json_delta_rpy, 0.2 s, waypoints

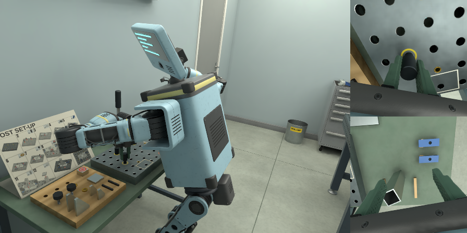R 344 -438 210, 14 1 -99, 13 -99 1, 82. L 301 112 53, 0 0 -100, -54 -84 0, 24. Base. Camera -402 1018 719, 40 -85 -35, -89 -45 6

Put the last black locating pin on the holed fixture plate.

{"right": {"position": {"x": -0.2, "y": 0.1, "z": 0.0}}, "left": {"position": {"x": -0.1, "y": 0.0, "z": -5.1}, "grip": 0.00}, "base": {"forward": -0.1, "left": -0.2, "turn_left": 0.0}}
